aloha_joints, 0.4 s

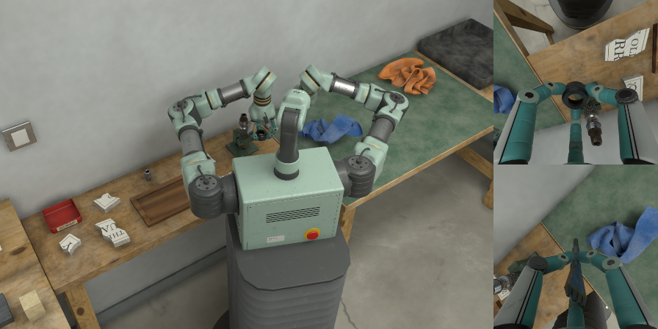R joints 86 42 -75 111 -149 110 -11, 572 -193 177, 46 3 -89, -66 -65 -37, 7, tips 0 -11 146, 10 6 146, -10 6 146. L joints 88 8 -74 95 -141 134 159, 458 -26 168, 0 0 -100, -52 85 0, 35, tips 0 25 145, 22 -13 146, -23 -13 146. Torso joints 365. Base. Camera -965 295 1478, 69 -13 -71, -18 -98 0
[1.532, 0.146, -1.296, 1.666, -2.455, 2.330, 2.772, 0.25, 0.000, 0.025, 0.145, 0.022, -0.013, 0.146, -0.023, -0.013, 0.146, 1.502, 0.731, -1.305, 1.936, -2.602, 1.923, -0.188, 0.05, 0.000, -0.011, 0.146, 0.010, 0.006, 0.146, -0.010, 0.006, 0.146, 0.365, 0.000, 0.000, 0.000]

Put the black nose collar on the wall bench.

[1.336, 0.160, -1.386, 1.688, -2.542, 2.162, 2.742, 0.14, 0.000, 0.005, 0.136, -0.007, 0.002, 0.129, 0.006, 0.003, 0.130, 1.503, 0.732, -1.304, 1.938, -2.602, 1.925, -0.188, 0.00, 0.000, 0.000, 0.140, -0.004, -0.003, 0.137, 0.005, -0.003, 0.136, 0.364, 0.000, 0.000, 0.000]
